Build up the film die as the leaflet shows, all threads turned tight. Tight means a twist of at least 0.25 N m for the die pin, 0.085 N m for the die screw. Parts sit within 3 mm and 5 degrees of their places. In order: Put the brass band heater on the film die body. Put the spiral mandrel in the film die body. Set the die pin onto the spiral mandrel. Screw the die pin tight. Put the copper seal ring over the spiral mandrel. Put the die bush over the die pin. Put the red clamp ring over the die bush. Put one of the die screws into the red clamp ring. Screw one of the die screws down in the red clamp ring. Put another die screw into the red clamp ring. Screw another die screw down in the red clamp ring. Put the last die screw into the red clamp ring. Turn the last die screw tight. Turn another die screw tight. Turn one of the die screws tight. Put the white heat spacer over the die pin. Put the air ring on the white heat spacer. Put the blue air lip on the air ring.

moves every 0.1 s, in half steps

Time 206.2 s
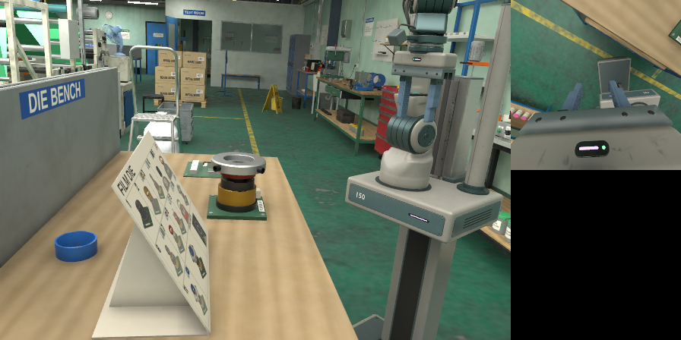C516 R577529465500600500444500583051e607458547

B526498418
B525498421
B524498425
B522498427
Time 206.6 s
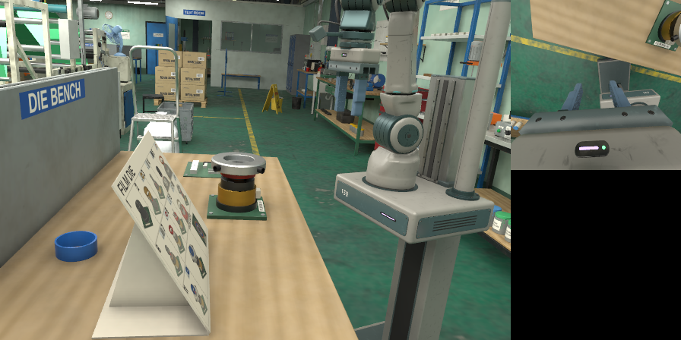C516 R546529475500600500464500593051e594458548

B521498433
B520498438
B518498444
B516498450
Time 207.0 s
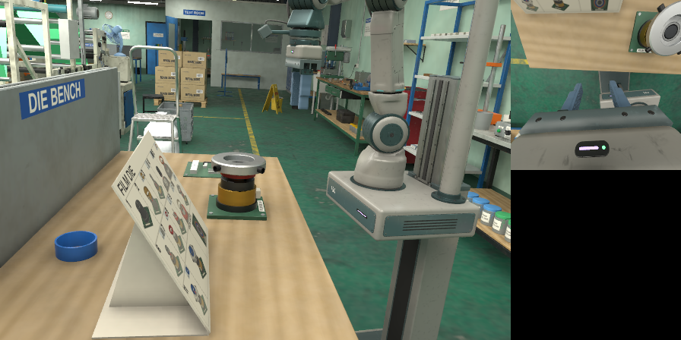C516 R523529488500600500482500598051e583458551

B514499456
R503500500 B512499463
R501500498 B509499469
B507499475
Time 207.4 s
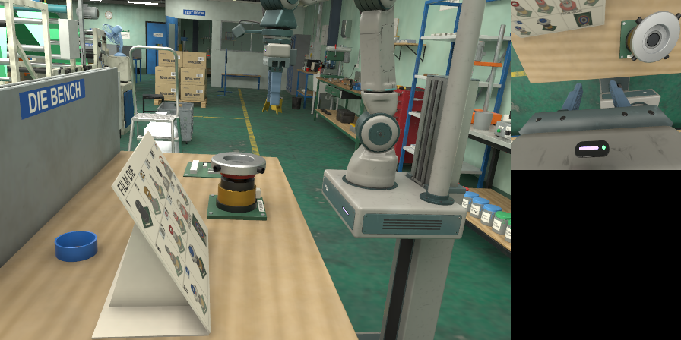C516 R510529497500600500493500600051e577458553

B505499483
R501500498 B503499490
B504499497
B510499499
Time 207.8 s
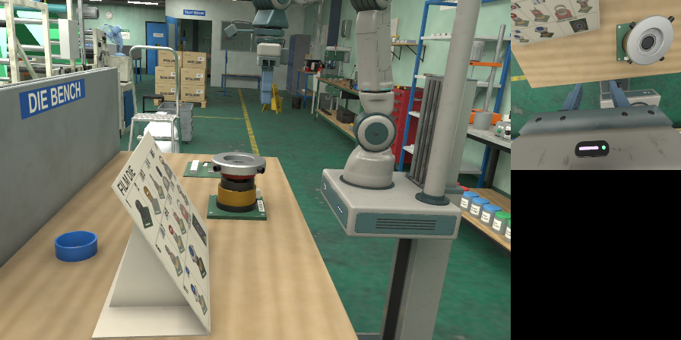C516 R507529500500600500497500600051e575458554

B516499500
B514499502
hold
hold
